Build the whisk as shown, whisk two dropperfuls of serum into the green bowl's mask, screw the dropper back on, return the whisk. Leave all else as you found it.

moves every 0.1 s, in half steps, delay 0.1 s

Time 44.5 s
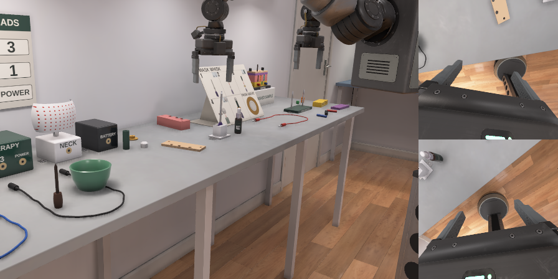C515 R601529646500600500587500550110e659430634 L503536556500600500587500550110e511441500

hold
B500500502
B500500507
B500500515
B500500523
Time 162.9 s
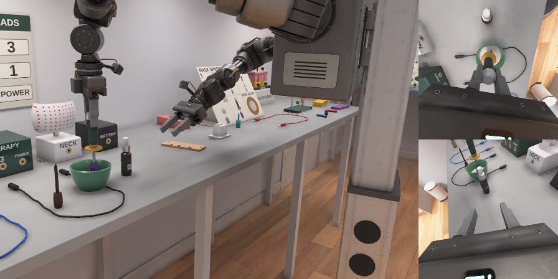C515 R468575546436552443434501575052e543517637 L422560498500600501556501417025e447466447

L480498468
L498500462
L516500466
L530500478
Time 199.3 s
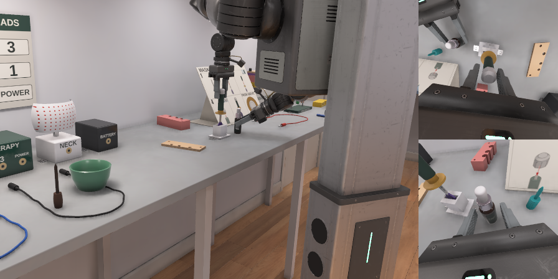C515 R533591659417552520524500597052e642524624 L513561641500600500435500424045e498473583

hold
hold
hold
hold
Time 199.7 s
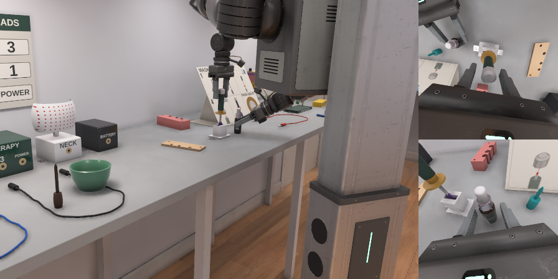C515 R533591659417552520524500597052e642524624 L513561641501600500435500424051e498473583

L500500500
R502498500 L500498500
R512492496 L500486498
R526484494 L500470498
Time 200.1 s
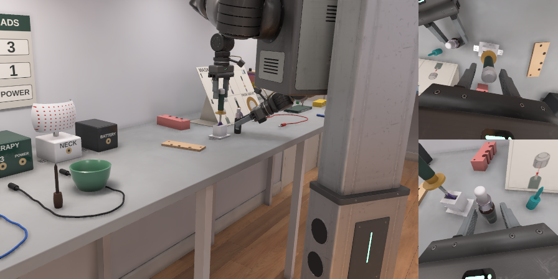C515 R534590659417552520524500597052e644524624 L513561641501600500435500424051e498472583

R544474489 L500448498
R554462483e562468503 L502432496
R554450471e568460503 L508422482
R543440459 L514422468
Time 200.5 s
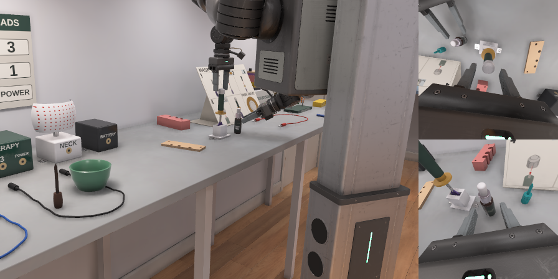C515 R541586657417552521524500597052e652520625 L513551640501600500435500424051e498466581

R531436452 L515426456e474428470
R521434452 L515432452e476428468
R513452460 L513450460e482452476
R508468474 L510468474e488474484
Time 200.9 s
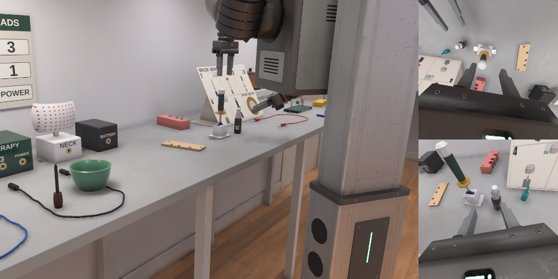C515 R549571647417552521524499597052e666511625 L517534631500600500435501424051e491450575

R504486490 L504486490e496486492
hold
R498500500 L500502500
hold
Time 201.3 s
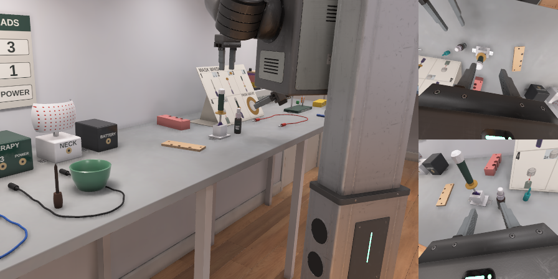C515 R550568645417552520524500597052e667510625 L518531629501600500435500424051e491449574

hold
hold
hold
hold
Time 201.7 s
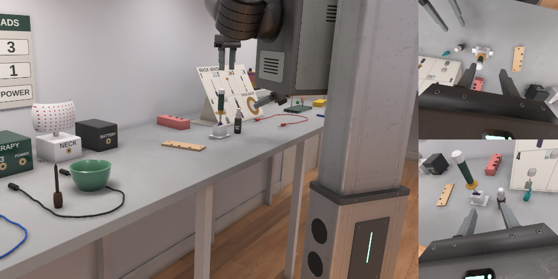C515 R550568644417552520524500597052e667510625 L518531629501600500435500424051e491449574

hold
hold
hold
hold
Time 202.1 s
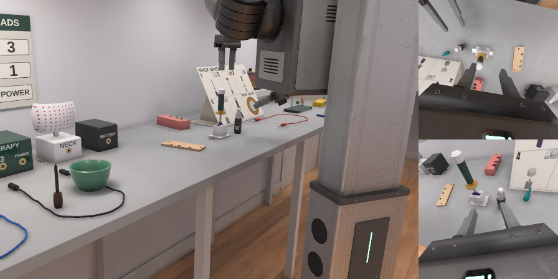C515 R550568644417552520524500597052e667510625 L518531629501600500435500424051e491449574

hold
hold
hold
hold
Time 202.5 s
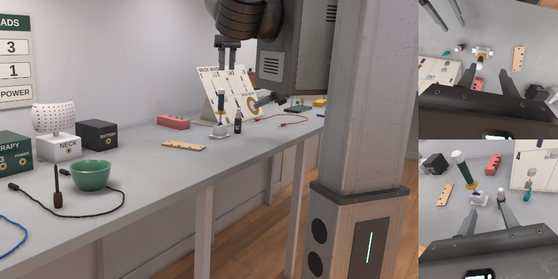C515 R550568644417552520524500597052e667510625 L518531629501600500435500424051e491449574

hold
hold
hold
hold
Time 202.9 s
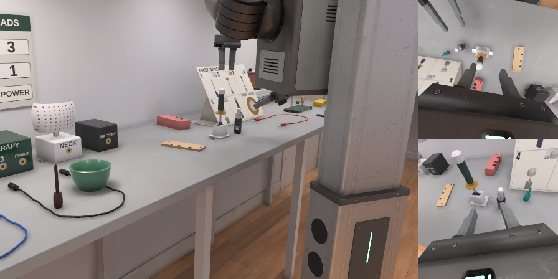C515 R550568644417552520524500597052e667510625 L518531629501600500435500424051e491449574

done
